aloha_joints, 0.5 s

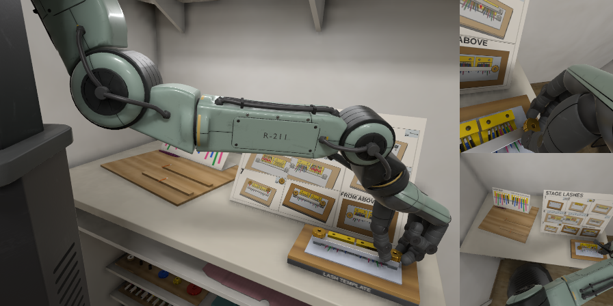R joints 96 15 72 10 -50 -16, 57 -602 57, 0 -2 -100, 10 -99 2, 14, tips 22 38 148, 30 75 150, 7 69 148, -13 52 67. Torso joints 826. Base. Camera -353 -259 384, 94 -8 -32, -8 -100 3
[1.683, 0.261, 1.263, 0.167, -0.877, -0.278, 0.12, 0.022, 0.038, 0.148, 0.030, 0.075, 0.150, 0.007, 0.069, 0.148, -0.013, 0.052, 0.067, 0.826, 0.000, 0.000, 0.000]

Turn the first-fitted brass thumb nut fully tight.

[1.681, 0.259, 1.266, 0.163, -0.876, -0.271, 0.00, 0.032, 0.069, 0.135, 0.027, 0.055, 0.142, 0.007, 0.059, 0.143, -0.013, 0.052, 0.067, 0.826, 0.000, 0.000, 0.001]
